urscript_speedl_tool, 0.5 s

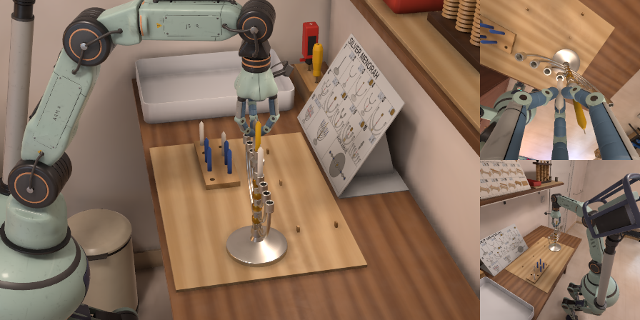R 31 889 1499, 0 100 0, 16 0 -99, 7, tips 0 -12 146, 10 6 146, -10 6 146. Base. Camera 1201, 0 54 84, 100 0 0

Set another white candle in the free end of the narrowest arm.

speedl(in_tool([0.000, 0.000, 0.025, 0.00, 0.00, 0.00]), a=5)
rq_move(255)
set_thumb([0.000, 0.000, 0.000])
set_index([0.000, 0.000, 0.000])
set_middle([0.000, 0.000, 0.000])
set_base([0.000, 0.000, 0.000])
